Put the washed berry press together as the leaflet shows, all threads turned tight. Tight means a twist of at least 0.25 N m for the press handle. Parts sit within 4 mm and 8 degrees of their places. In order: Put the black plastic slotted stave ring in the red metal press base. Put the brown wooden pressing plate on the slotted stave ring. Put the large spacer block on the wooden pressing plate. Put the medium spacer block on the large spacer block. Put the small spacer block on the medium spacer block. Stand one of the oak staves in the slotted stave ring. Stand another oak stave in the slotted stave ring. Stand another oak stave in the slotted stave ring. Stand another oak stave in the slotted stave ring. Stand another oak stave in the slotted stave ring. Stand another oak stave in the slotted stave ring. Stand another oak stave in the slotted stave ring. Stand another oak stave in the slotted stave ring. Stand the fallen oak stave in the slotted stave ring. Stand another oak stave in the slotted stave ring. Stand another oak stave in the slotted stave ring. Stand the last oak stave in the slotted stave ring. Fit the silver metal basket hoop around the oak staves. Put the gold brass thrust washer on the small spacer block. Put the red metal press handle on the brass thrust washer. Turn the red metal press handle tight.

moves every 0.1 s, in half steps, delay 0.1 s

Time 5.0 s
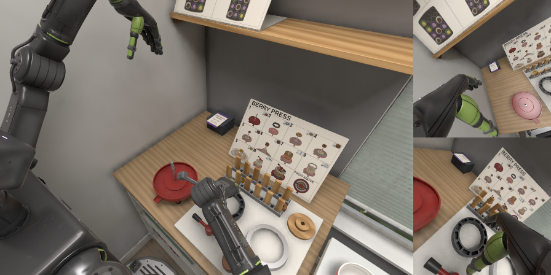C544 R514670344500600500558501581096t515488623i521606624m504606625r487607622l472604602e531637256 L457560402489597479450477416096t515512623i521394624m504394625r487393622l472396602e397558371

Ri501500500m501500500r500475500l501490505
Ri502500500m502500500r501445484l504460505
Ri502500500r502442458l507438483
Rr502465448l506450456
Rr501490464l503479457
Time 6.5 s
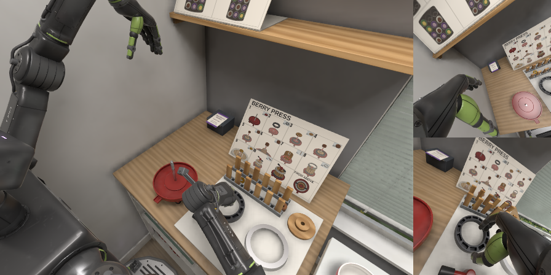C544 R512671343491599511581501559052t515513624i524578625m506582625r490540567l478539560e530640256 L457560402490597479450477416096t515512623i521394624m504394625r487393622l472396602e397558371

R563508535513532506500t500502500i500497500m501495500
R569506539513530506500t500502500m500497500
R567506539512528504500t500502500i500497500r500500499
R559508534512524502500t500510498i499494499m500495498r500500497l501501498e499506518
R548512528510520500500t500503500i500499500m500498500r500500499l501500500
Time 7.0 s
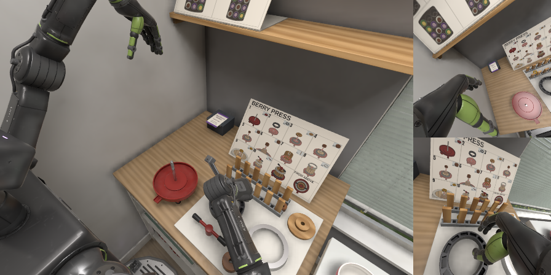C544 R530674353490596524594501534039t515520624i524572625m506574625r490540566l478539560e530643259 L457560402489597479450477416096t515512623i521394624m504394625r487393622l472396602e397558371

R528522517508514499500t500498500i500503500m500501500r500500501
R509530506504508501500m500502501l500500501
R500520500i500502500
hold
R496498499
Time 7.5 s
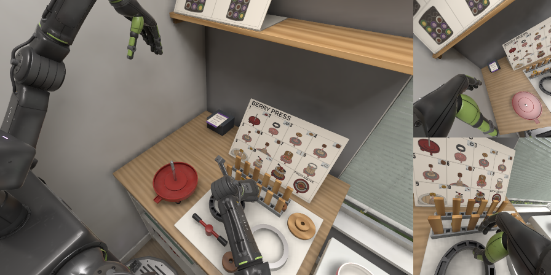C544 R535680357492595530597500525039t515520624i524574625m506574625r490540566l479539560e529645261 L457560402489597479450477416096t515512623i521394624m504394625r487393622l472396602e397558371

hold
hold
L496500499
R496496499
R494494499
hold
hold
R498498500
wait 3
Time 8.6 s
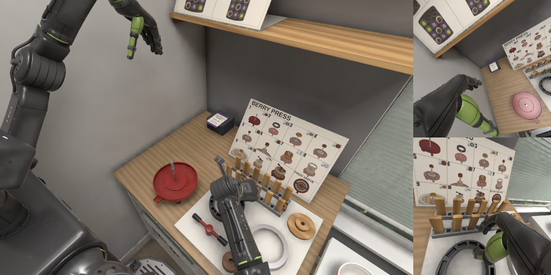C544 R535679356492595530597500525040t515520624i524574625m506574625r490540566l478539560e529645261 L457560402489597479450477416096t515512623i521394624m504394625r487393622l472396602e397558371

R498520498
R500540498
R500548498
R500544500502500498500
R498536500
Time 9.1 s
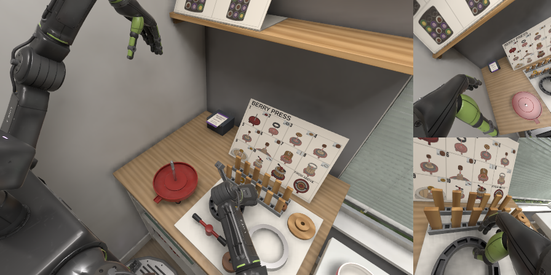C544 R536688356492595530597500526040t515520624i524574625m506574625r490540566l478539560e528648260 L457560402489597479450477416096t515512623i521394624m504394625r487393622l472396602e397558371

R496528499
R496514499
hold
hold
Rt500505500i500496500m500495500
hold
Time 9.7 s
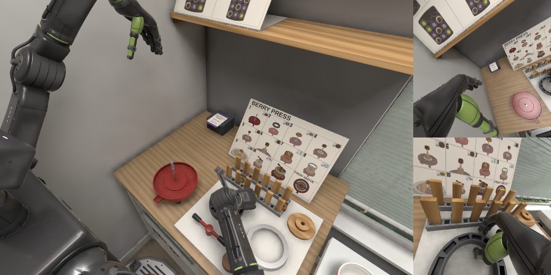C544 R536693356492595530597500525039t515520624i524574625m506574625r490540566l478539560e526651259 L457560402489597479450477416096t515512623i521394624m504394625r487393622l472396602e397558371

Ri500496500m500495500
Rt500504500i500496500m500495500
Ri500496500m500495500
R498498500t500503500i500496500m500495500
Rt500503500i500496500m500495500
